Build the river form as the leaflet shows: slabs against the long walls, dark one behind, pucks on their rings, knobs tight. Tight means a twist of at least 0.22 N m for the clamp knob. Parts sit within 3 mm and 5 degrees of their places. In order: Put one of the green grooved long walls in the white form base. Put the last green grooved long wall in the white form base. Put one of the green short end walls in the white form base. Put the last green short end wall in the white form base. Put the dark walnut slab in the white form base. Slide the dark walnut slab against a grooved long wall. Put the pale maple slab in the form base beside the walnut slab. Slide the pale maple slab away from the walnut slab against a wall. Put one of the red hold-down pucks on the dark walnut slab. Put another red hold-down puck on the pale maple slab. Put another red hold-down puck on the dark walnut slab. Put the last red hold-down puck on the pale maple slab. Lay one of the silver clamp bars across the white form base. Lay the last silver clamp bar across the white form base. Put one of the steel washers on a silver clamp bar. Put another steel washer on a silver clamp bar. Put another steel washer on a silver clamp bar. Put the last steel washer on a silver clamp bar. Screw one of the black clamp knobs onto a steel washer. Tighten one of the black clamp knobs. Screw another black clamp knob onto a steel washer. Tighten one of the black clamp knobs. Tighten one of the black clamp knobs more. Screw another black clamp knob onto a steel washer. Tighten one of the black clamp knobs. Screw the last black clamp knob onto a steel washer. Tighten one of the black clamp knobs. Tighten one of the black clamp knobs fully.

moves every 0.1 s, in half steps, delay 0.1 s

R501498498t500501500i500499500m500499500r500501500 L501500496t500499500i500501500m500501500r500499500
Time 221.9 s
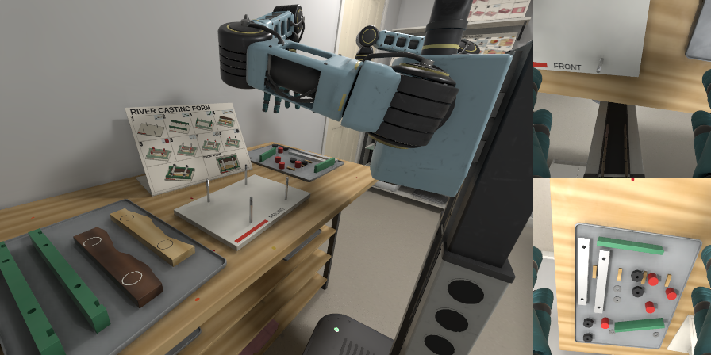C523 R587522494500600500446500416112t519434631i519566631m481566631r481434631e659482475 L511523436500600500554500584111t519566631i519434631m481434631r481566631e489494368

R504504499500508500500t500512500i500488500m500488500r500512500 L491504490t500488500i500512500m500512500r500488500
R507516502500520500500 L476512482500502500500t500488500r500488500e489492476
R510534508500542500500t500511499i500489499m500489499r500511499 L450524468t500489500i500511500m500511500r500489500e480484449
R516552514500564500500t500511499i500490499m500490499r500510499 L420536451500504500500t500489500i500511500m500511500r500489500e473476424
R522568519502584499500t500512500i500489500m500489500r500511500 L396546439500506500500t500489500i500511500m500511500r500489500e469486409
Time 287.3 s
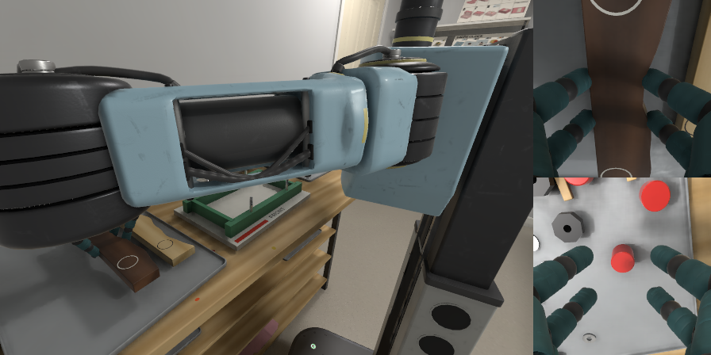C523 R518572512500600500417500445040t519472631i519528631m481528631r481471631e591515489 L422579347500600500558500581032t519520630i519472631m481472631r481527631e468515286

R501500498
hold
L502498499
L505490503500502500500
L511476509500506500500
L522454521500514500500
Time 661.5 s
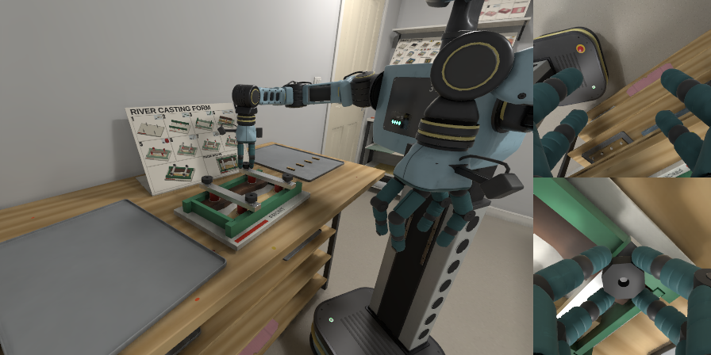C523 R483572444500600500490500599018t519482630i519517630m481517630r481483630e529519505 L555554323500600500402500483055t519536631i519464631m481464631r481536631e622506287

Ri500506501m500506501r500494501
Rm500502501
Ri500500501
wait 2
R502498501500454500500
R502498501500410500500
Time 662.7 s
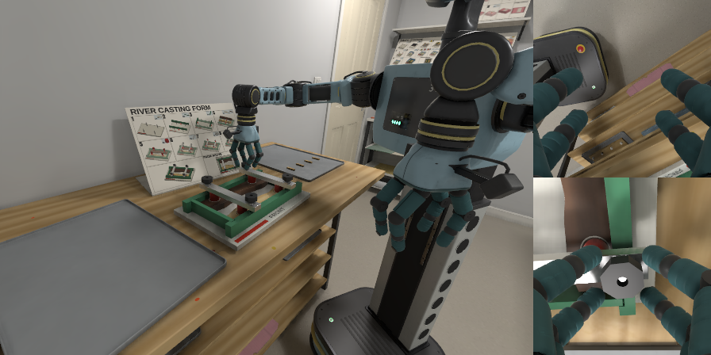C523 R483572444500600500413500549028t519478631i519522631m481523631r481478631e529519505 L555554323500600500402500483055t519536631i519464631m481464631r481536631e622506287

R502500501500352500500
R500500500500352500500
R500498500500354500500
R502498499500354500500
R502498499500354500500e498492499
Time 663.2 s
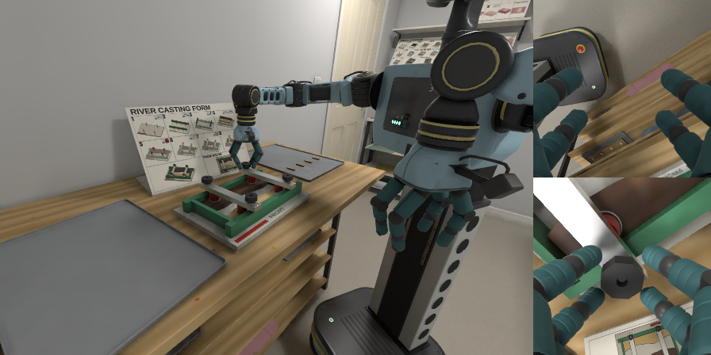C523 R483572444500600500412500453028t519478631i519522631m481523631r481478631e529519505 L555554323500600500402500483055t519536631i519464631m481464631r481536631e622506287

R502498501500354500500
R502498501500354500500
R502500501500354500500
R502500501500354500500
R502500499500352500500
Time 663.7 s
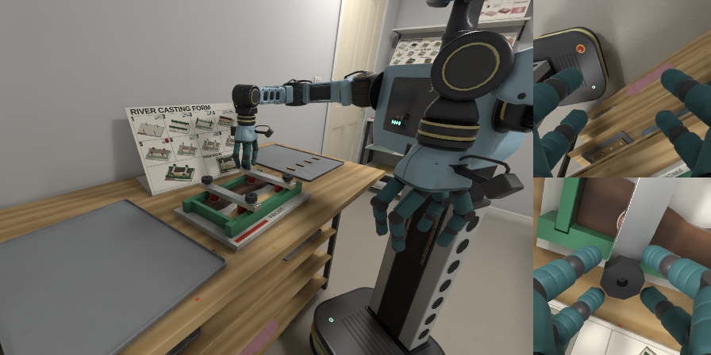C523 R483572444500600500492500400028t519478631i519522631m481523631r481478631e529518506 L555554323500600500402500483055t519536631i519464631m481464631r481536631e622506287

R502498499500352500500t500504500i500495500m500495500r500505500
R502498499500352500500
R502498501501362502500t500504500i500495500m500495500r500505500e497496497
R502500501501398502500t500504500i500495500m500495500r500505500
Rt500504500i500495500m500495500r500505500
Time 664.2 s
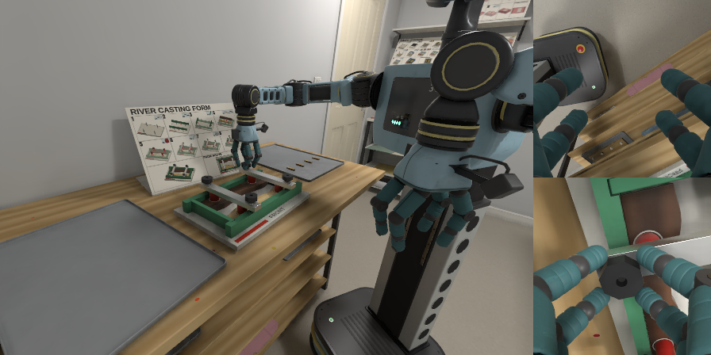C523 R483572444500600500577500436018t519483631i519517631m481517631r481483631e529518505 L555554323500600500402500483055t519536631i519464631m481464631r481536631e622506287

R502498501500476500500i500495499m500495499r500504499
R502498499500500500500t500511496i500483493m500483493r500516493
R502498499500544500500t499517492i500474486m500473486r500526486
R502498499500590500500t499513493i500478488m500477488r500523488
R502496499500626500500t500506498i500489495m500488495r500512495
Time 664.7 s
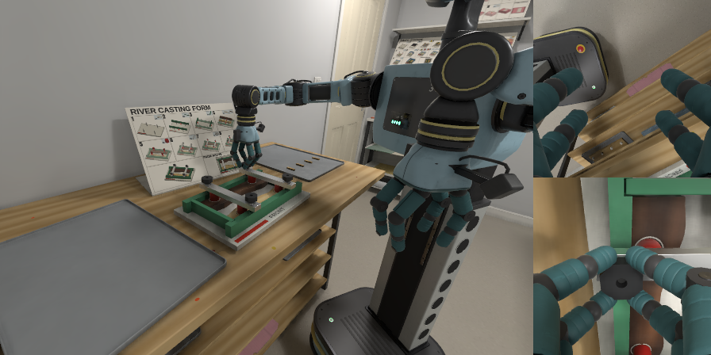C523 R483572444500600500571500430005t519489629i519510630m481511630r481489630e529518505 L555554323500600500402500483055t519536631i519464631m481464631r481536631e622506287

R502496501500642500500t500503499i500492497m500491496r500509497e497498497
R502496501500648500500t500505498i500489495m500488494r500512495
R501498502500650500500t499507497i500488494m500486494r500514494
R502498501500650500500m500487494r500513494
R502498501500650500500i500489495
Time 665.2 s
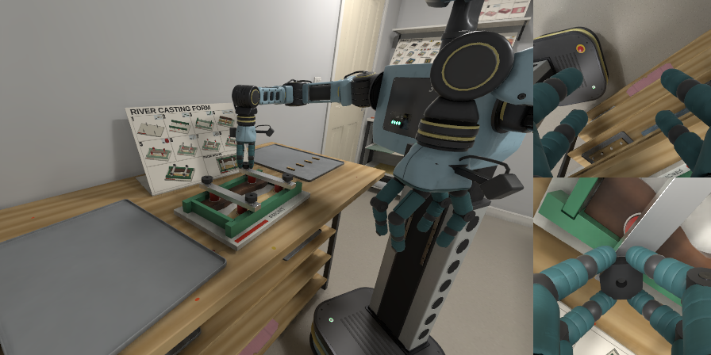C523 R483572444500600500480500402006t519488630i519511630m481511630r481488630e529518505 L555554323500600500402500483055t519536631i519464631m481464631r481536631e622506287

R502498501500650500500
R502498501500650500500e500500500
R502498501498650501500
R502498501498650501500
R502498501500650500500
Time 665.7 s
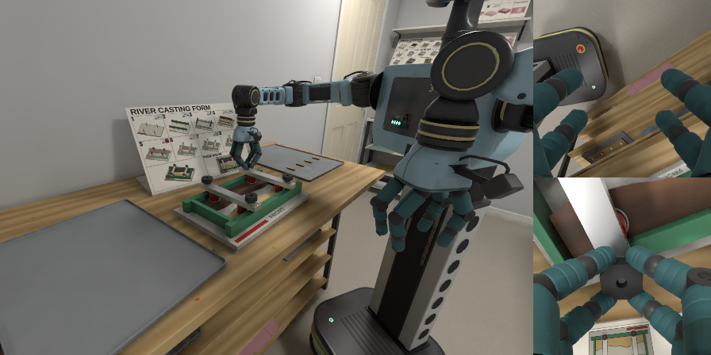C523 R483572444500600500410500456006t519488630i519511630m481512630r481488630e529519505 L555554323500600500402500483055t519536631i519464631m481464631r481536631e622506287

R502498501500650500500
R502498501500650500500e500500500
R502498501500650500500
R502498501500650500500
R502498501500644500500t500505498i500491496m500489495r500510496
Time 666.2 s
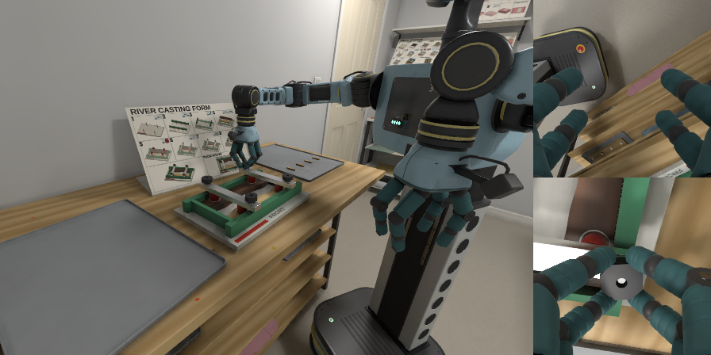C523 R483572444500600500422500562006t519488630i519510630m481512630r481489630e529519505 L555554323500600500402500483055t519536631i519464631m481464631r481536631e622506287

R502498501500606500500t500502500i500497499m500496499r500503499
Rt500499500i500501500m500501500r500499500
Rt500497500i500503500m500503500r500497500
R502498499500508500500t500496500i500505500m500505500r500495500
Rt500492500i500511500m500509500r500491500
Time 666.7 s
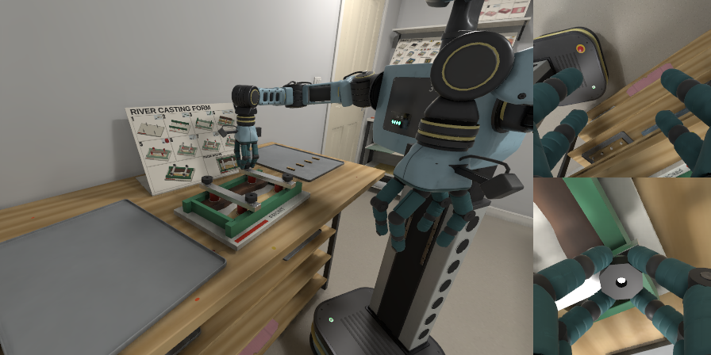C523 R483572444500600500458500591013t519485630i519513630m481515631r481485630e530520505 L555554323500600500402500483055t519536631i519464631m481464631r481536631e622506287

Rt500492501i500512501r500490501
Rt500495501i500507501m500505500r500494501
Ri500502501
hold
hold
R502498501501454502500
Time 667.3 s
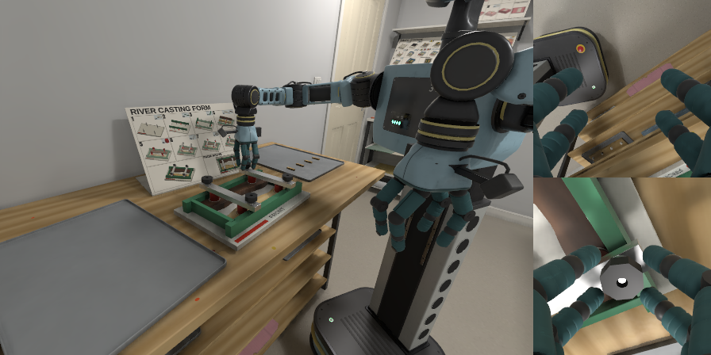C523 R483572444500600500458500591029t519477631i519523631m481523631r481477631e529520505 L555554323500600500402500483055t519536631i519464631m481464631r481536631e622506287

R502498501501410502500
R502498501500372500500e498492499
R502498501500358500500
R502498499500352500500
R502500499498352501500
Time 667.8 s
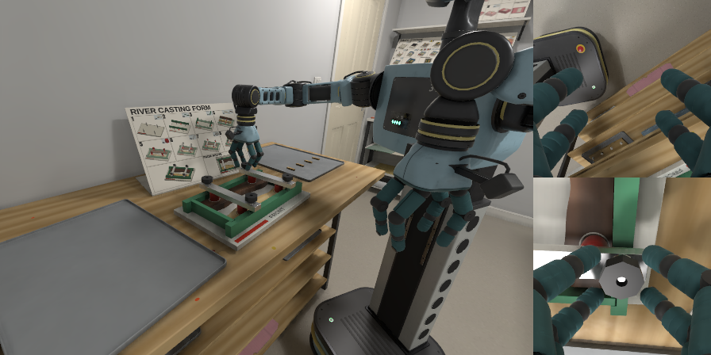C523 R483572444500600500407500537029t519477631i519522631m481523631r481477631e529519505 L555554323500600500402500483055t519536631i519464631m481464631r481536631e622506287

R502498499500352500500
R502498501500352500500
R502498501500350500500
R502500501500350500500e498494499
R502500499500350500500
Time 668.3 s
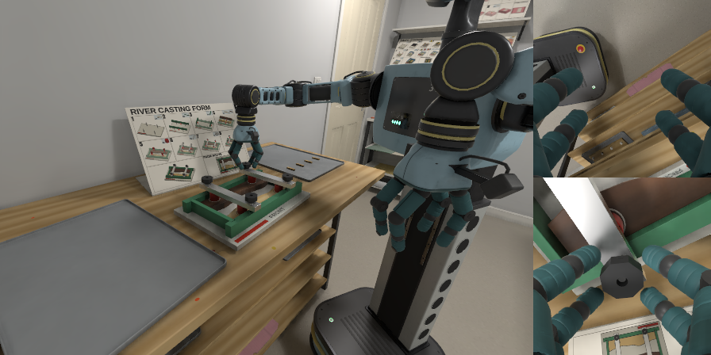C523 R483572444500600500420500440029t519477631i519522631m481523631r481477631e529519505 L555554323500600500402500483055t519536631i519464631m481464631r481536631e622506287

R502498499500352500500
R502498501500352500500
R502498501500352500500t500505500i500494500m500495500r500505500
R502498501501352502500m500490500
R502500499501358502500t500505500i500494500m500496500r500505500
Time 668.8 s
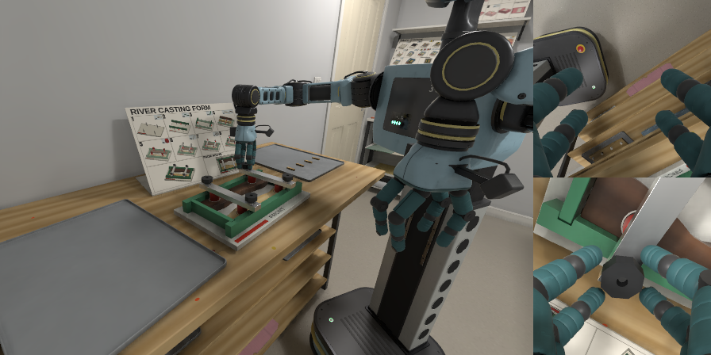C523 R483572444500600500509500400022t519481631i519519631m481519631r481480631e529518506 L555554323500600500402500483055t519536631i519464631m481464631r481536631e622506287

R502500499500396500500t500505500i500494500m500496500r500505500
R502500499500440500500t500505500i500496500m500497500r500505500
Rt500503499i500495499m500495499r500505499
R502498501500500500500t500510496i500485493m500485494r500515494
R502498501500540500500t500507497i500488495m500489496r500511496e497496497
